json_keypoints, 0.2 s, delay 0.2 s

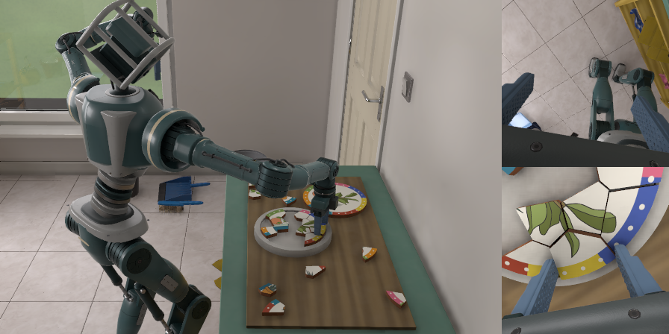R 410 -488 57, 0 0 -100, 94 33 0, 64. L 329 301 399, 0 -1 -100, 0 -100 1, 110. Base. Camera -791 -1342 1033, 63 62 -47, 70 -71 1
{"right": {"points": [409.9, -487.4, 177.5, 369.9, -501.9, 57.6, 449.5, -473.7, 57.4]}, "left": {"points": [328.8, 301.8, 518.8, 329.0, 235.8, 399.3, 329.1, 365.8, 398.2]}, "base": [0.0, 0.0, 0.000]}

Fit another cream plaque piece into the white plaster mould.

{"right": {"points": [409.8, -487.3, 177.7, 362.7, -504.3, 57.8, 456.4, -471.1, 57.5]}, "left": {"points": [328.7, 301.5, 518.6, 328.8, 235.5, 399.1, 328.9, 365.5, 398.1]}, "base": [-0.2, -0.1, 0.000]}
